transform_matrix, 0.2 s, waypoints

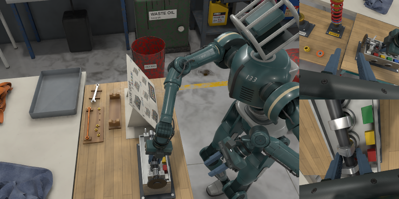R 568 59 134, 21 -7 -97, -93 29 -22, 30. L 444 300 331, 75 -15 -65, -20 -98 0, 36. Base. Camera 833 805 1257, -24 -69 -68, -92 38 -5
right matrix: -0.297 -0.931 0.214 0.568 -0.955 0.290 -0.066 0.059 0.000 -0.224 -0.975 0.134; gripper: 0.030
left matrix: 0.633 -0.197 0.748 0.444 -0.125 -0.980 -0.152 0.300 0.764 0.003 -0.646 0.331; gripper: 0.036
base: 0.000 0.000 0.000

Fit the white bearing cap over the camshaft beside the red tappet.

right matrix: -0.290 -0.933 0.213 0.560 -0.957 0.281 -0.069 0.060 0.005 -0.224 -0.975 0.169
left matrix: 0.633 -0.197 0.748 0.441 -0.125 -0.980 -0.152 0.276 0.764 0.003 -0.645 0.321; gripper: 0.049
